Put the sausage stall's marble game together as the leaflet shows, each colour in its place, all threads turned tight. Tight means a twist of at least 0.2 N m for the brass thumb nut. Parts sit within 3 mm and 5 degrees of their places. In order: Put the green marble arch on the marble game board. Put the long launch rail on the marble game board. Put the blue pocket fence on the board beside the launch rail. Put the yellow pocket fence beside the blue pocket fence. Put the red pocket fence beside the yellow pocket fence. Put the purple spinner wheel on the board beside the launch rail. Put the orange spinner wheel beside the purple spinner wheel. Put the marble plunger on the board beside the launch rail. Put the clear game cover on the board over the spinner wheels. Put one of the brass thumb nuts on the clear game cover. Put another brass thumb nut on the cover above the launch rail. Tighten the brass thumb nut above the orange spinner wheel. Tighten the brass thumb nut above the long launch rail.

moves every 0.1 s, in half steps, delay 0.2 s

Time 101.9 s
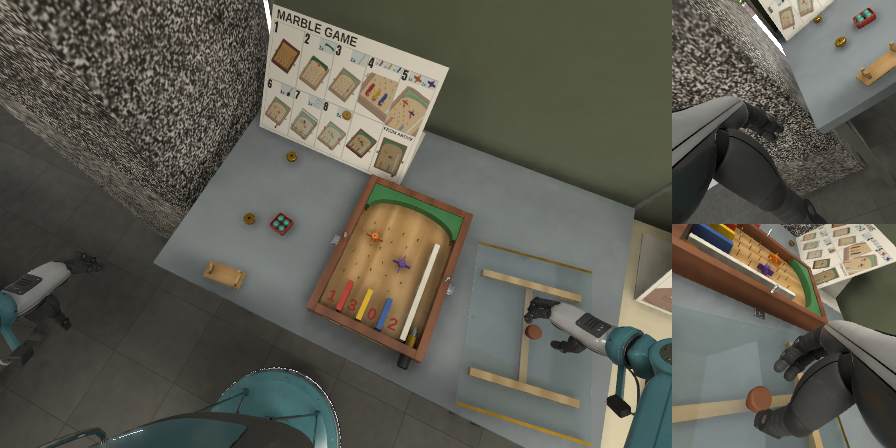C567 R605683270500600500444500583044t515516625i524575626m506576625e572618205 L380671285500600500477500403096t515512623i521394624m504394625e327625205

R501534502t500501500i500501500m501500500
R501532502i500501500m500501500
R500526500
R500516500
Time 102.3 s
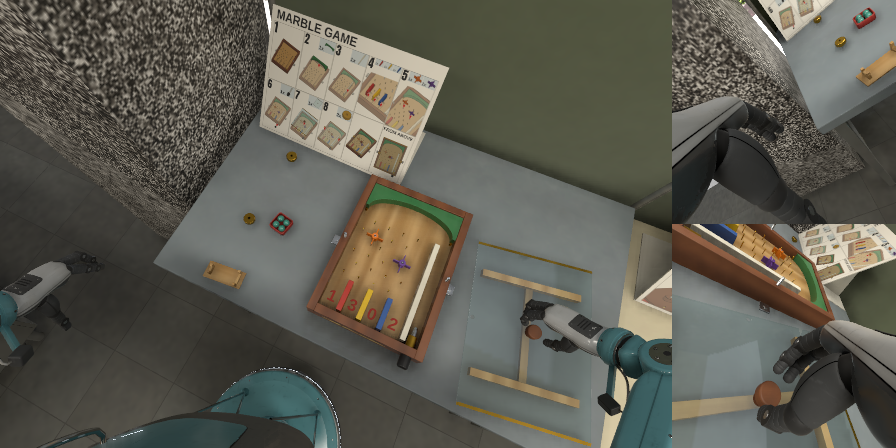C567 R605689270500600500444500583038t515520624i524574625m507574625e572620207 L380671285500600500477500403096t515512623i521394624m504394625e327625205

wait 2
R500500500t500501500i500499500
Rt500505500i500495500m500496500
hold
Rt500505500i500495500m500496500
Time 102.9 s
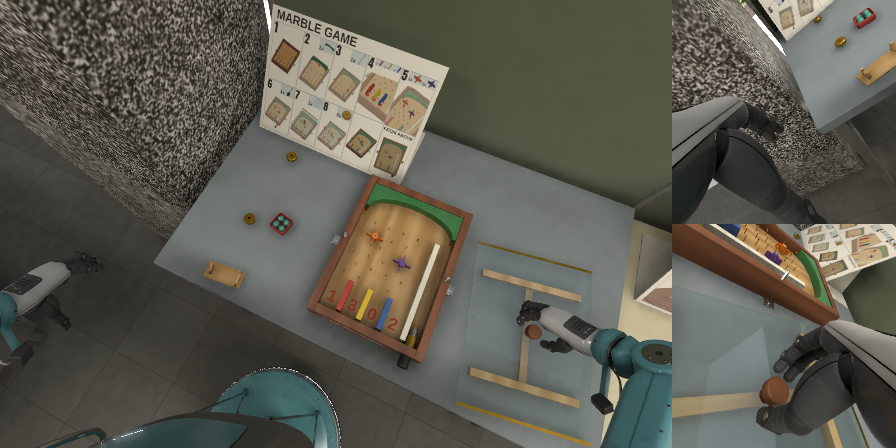C567 R605692270500600500444500583041t515519625i524575625m506575625e571621209 L380671285500600500477500403096t515512623i521394624m504394625e327625205

Rt500505500i500495500m500496500
Rt500505500i500495500m500496500
Rt500505500i500495500m500496500
Rt500501500i500495500m500496500
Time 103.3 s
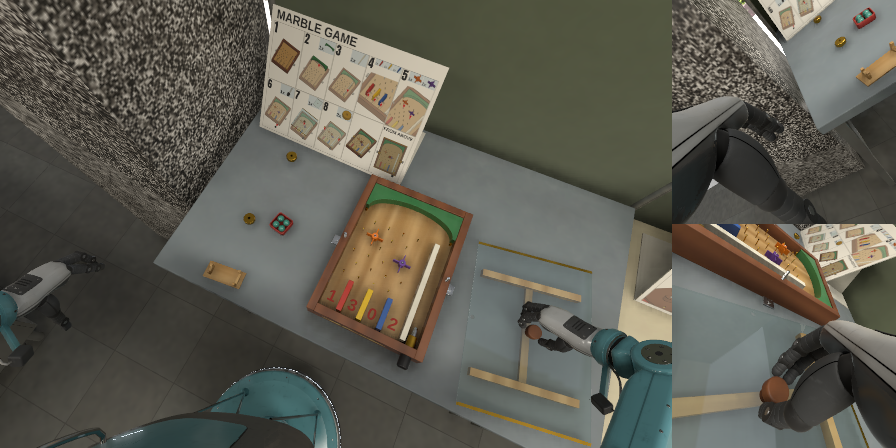C567 R605692270500600500444500583030t515524625i524569625m506570625e571621209 L380671285500600500477500403096t515512623i521394624m504394625e327625205

Ri500499500m500496501
Rt500500499m500496500
Rm500498500
Rt501512497i499493498m500496498
Rt501520495i499489497m500493497
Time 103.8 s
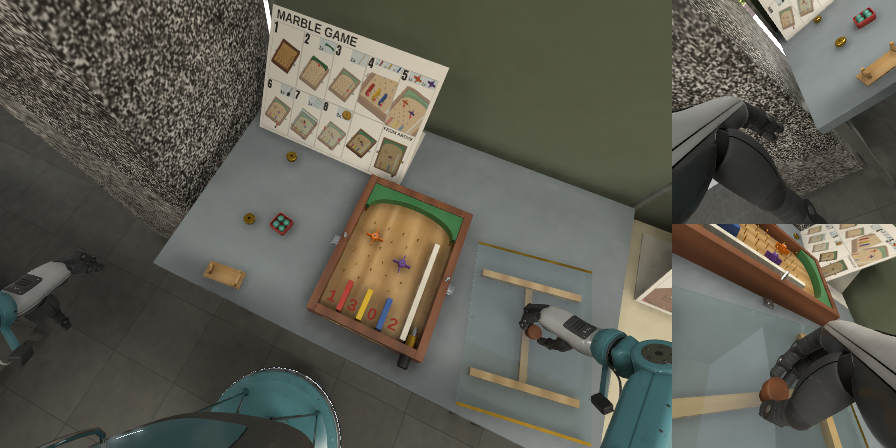C567 R605692270500600500444500583024t515525624i524565626m506565626e571621209 L380671285500600500477500403096t515512623i521394624m504394625e327625205

R500494500t501520494m500492496
R500482500t501519495
R501466502t502520494i498490497m499491496
R500450500500502500500t502522493i498488496m499490495
R494436502t503524492i498487496m499488495
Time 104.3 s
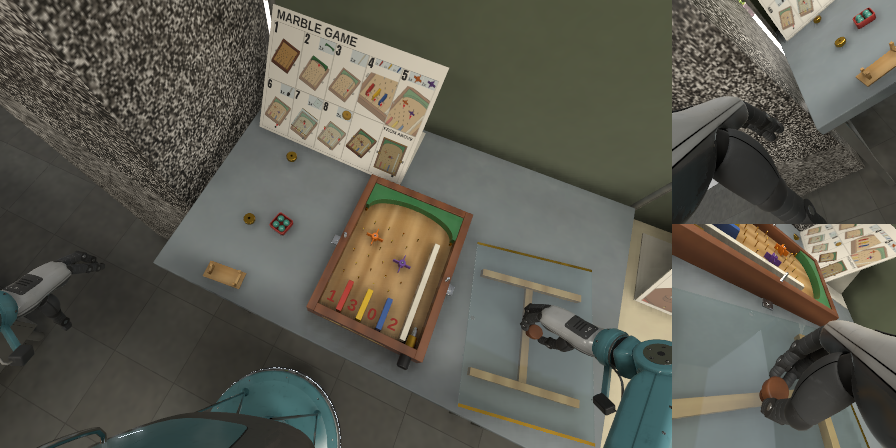C567 R605690270500600500444500583021t515528624i524564625m507565625e571621208 L380671285500600500477500403096t515512623i521394624m504394625e327625205

R486428507500504500500t503525491i498486496
R466434519
R440448533500504500500e500490470
R419466545500506500500e496498478
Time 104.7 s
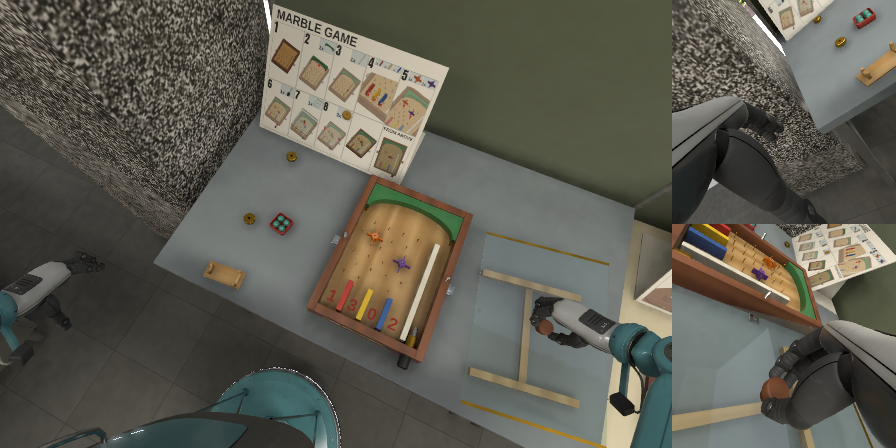C567 R603677271500600500446500584020t515528624i525563625m506564625e572617202 L380671285500600500477500403096t515512623i521394624m504394625e327625205

R406480552501506502500e496502489
R403492553503506501500
R400498552
R401498554501504502500
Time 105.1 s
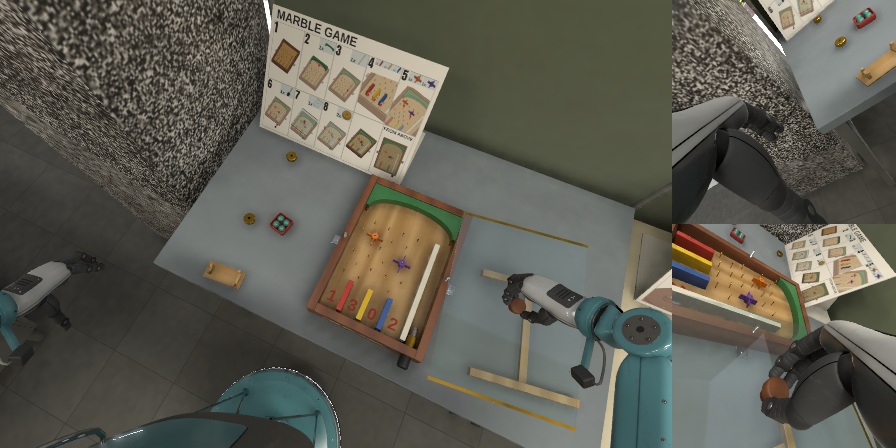C567 R589671280501600499449501586020t515529624i525563626m506564625e572616198 L380671285500600500477500403096t515512623i521394624m504394625e327625205

R401496554501506502500
R401496554500506500500
R401498554502506499500
R404498553503506501500
